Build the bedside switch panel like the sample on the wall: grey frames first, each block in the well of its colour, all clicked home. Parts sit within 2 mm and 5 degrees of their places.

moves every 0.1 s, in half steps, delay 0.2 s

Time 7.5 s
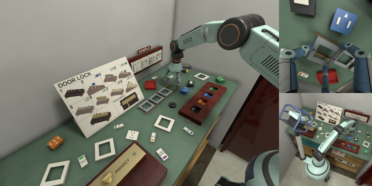C537 R556620443500600500428500430081t500453646i543523647m456524647e586528369

R529494379
R530498373498498500500
R532500373
R532500373i487496499m513497499
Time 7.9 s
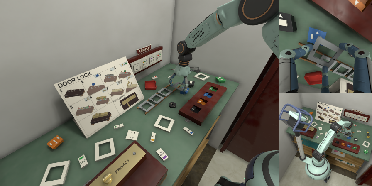C537 R561617420500600501429500430081t500453646i543524647m456524647e588507356

R532500373
R529502381
R528506394i487497498m513496498
R520518424
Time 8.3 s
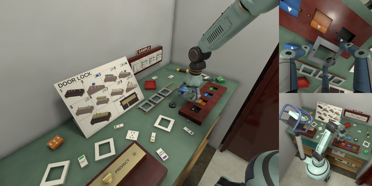C537 R568617392499600501429500430081t500453646i544524647m456524647e592491341

R511528457
R503522484
R500508496
hold
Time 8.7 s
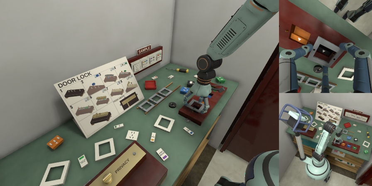C537 R572621378500600500429500430081t500454646i543524646m456524646e594487334

hold
hold
hold
hold
hold
